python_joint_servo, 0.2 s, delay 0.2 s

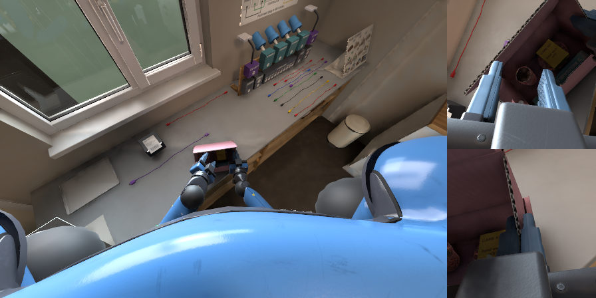R joints -28 -24 102 -80 -29 89, 462 -136 126, 96 -4 -26, -5 -100 -3, 6. L joints -48 -25 137 -28 -61 -15, 385 10 252, 80 -28 -53, -59 -53 -60, 43. Torso joints 747. Base. Camera 94 -11 875, 47 -8 -88, -16 -99 0
right.servo_j([-0.484, -0.421, 1.786, -1.399, -0.513, 1.557])
right.gripper.move(0.006)
left.servo_j([-0.840, -0.429, 2.385, -0.481, -1.060, -0.259])
left.gripper.move(0.043)
torso.move(0.747)
base.move(0.000, 0.000, 0.000)

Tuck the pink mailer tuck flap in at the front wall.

right.servo_j([-0.484, -0.419, 1.784, -1.398, -0.513, 1.557])
right.gripper.move(0.000)
left.servo_j([-0.764, -0.300, 2.428, -0.273, -1.282, -0.704])
